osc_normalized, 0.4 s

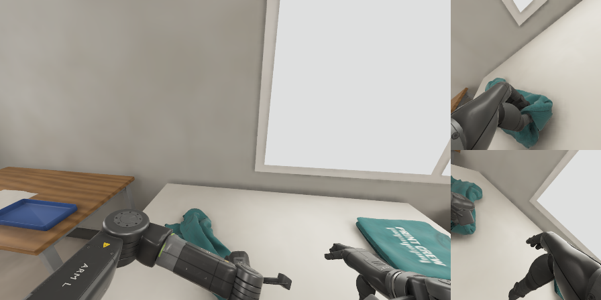R 374 -247 1019, 18 4 -98, 97 17 18, 96, tips 15 -12 123, 21 106 124, 4 106 125, -13 107 122, -28 104 102. L 436 5 871, 10 2 -99, -98 -17 -10, 3, tips 16 -34 125, 22 -53 126, 2 -51 126, -13 -47 122, -28 -49 109. Base. Head 8 20. Camera 92 10 1464, 92 13 -36, 14 -99 0

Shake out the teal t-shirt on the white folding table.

[0.000, 0.000, 0.000, 0.000, 0.000, 0.000, -1.00, 0.000, 0.000, 0.000, 0.000, 0.000, 0.000, 0.000, 0.000, 0.000, 0.000, 0.000, 0.000, 0.000, 0.000, 0.000, -0.037, -0.041, -0.037, -0.010, 0.010, 0.005, 1.00, 0.000, 0.000, 0.000, 0.000, 0.000, 0.000, 0.000, 0.000, 0.000, 0.000, 0.000, 0.000, 0.000, 0.000, 0.000, 0.000, 0.000, 0.000, 0.000, 0.000]
